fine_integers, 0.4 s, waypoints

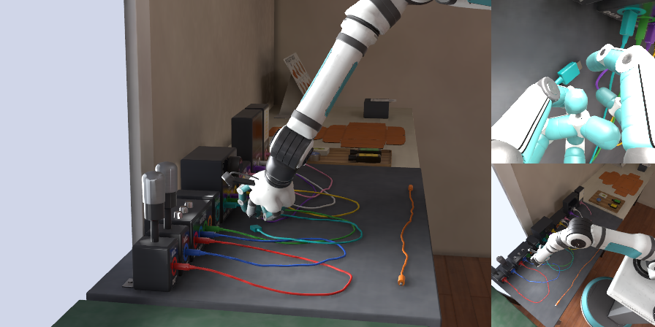R 686 113 37, 35 -56 -75, -68 -70 20, 28, tips 0 11 130, 34 -11 146, 21 30 147, 12 -13 106, 22 8 83. Base. Camera 407 1730 519, 18 -96 -21, -98 -19 0
68565,11284,3717,24383,-8894,7664,2777,0,1134,13016,3448,-1149,14616,2110,2968,14657,1227,-1302,10583,2201,764,8287,0,0,0

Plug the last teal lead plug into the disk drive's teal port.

68477,11391,3359,24520,-8820,7615,4158,0,2796,10013,3455,-1160,14611,2113,2986,14655,1245,-1719,9349,2026,667,9352,13,-1,3
